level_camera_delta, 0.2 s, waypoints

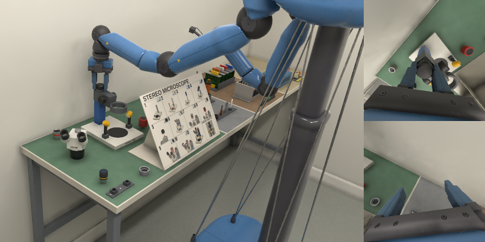R 67 578 1816, -69 64 34, 10 -38 92, 94. L -275 656 1528, 0 100 0, 100 0 -3, 37. Base. Camera 857, 5 46 89, 99 -11 0

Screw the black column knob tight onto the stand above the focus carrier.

R500500500 L501500500500558500490 B500500500
